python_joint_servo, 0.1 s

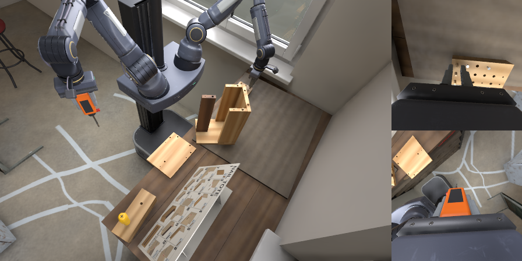R joints 10 -31 -34 101 -32 91 -17, 102 -500 354, 0 0 -100, -50 -86 0, 42. L joints 34 35 29 108 -51 49 32, 433 289 86, 1 0 -100, 8 -100 0, 18. Torso joints 590. Base. Camera 653 -681 970, -26 47 -84, 79 60 9
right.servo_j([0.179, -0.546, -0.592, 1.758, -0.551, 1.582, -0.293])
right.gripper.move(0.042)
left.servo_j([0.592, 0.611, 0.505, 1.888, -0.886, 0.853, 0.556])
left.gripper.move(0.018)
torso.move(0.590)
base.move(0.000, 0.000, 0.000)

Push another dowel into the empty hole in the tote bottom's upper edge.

right.servo_j([0.179, -0.546, -0.592, 1.756, -0.551, 1.584, -0.293])
right.gripper.move(0.032)
left.servo_j([0.602, 0.641, 0.508, 1.892, -0.926, 0.837, 0.585])
